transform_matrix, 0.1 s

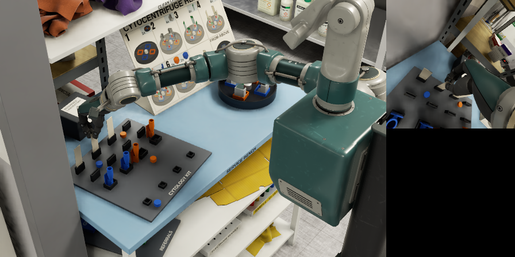R 678 142 98, 5 3 -100, 98 19 5, 0, tips 15 40 125, 24 54 126, 6 54 125, -10 40 65, -22 39 60. Base. Camera -343 834 1113, 52 -56 -64, -74 -68 0
matrix: -0.191 0.980 0.049 0.678 0.981 0.190 0.029 0.142 0.019 0.053 -0.998 0.098; gripper: 0.000; thumb: 0.015 0.040 0.125; index: 0.024 0.054 0.126; middle: 0.006 0.054 0.125; ring: -0.010 0.040 0.065; little: -0.022 0.039 0.060
base: 0.000 0.000 0.000

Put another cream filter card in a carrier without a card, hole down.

matrix: -0.191 0.980 0.047 0.678 0.981 0.190 0.029 0.142 0.019 0.052 -0.998 0.096; thumb: 0.016 0.048 0.122; index: 0.023 0.050 0.124; middle: 0.006 0.050 0.124; ring: -0.010 0.040 0.063; little: -0.020 0.039 0.057
